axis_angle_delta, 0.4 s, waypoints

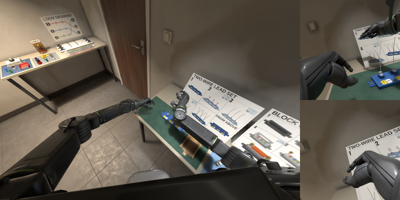R 584 -263 190, 95 13 -29, 23 -90 36, 6, tips 12 26 105, 13 52 106, 6 37 62, -8 34 55, -18 33 50. L 562 -76 94, -7 -68 -73, -65 58 -48, 8, tips 13 -24 105, 13 -54 105, 5 -37 62, -8 -34 55, -18 -33 50. Base. Camera 131 -10 695, 63 -7 -77, -11 -99 0

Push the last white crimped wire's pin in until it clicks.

right position: 3.0 2.2 0.1; rotation: -0.21 -0.97 -0.10 0.8; gripper: 0.5; thumb: 0.0 0.0 0.0; index: 0.0 0.0 0.0; middle: 0.0 0.0 0.0; ring: 0.0 0.0 -0.1; little: 0.0 0.0 0.0
left position: 0.0 0.0 0.0; gripper: 0.9; thumb: 0.1 0.0 0.0; index: 0.0 0.0 0.0; middle: 0.0 0.0 -0.1; ring: 0.0 0.0 0.0; little: 0.0 0.0 0.0
base: 0.0 0.0 0.0
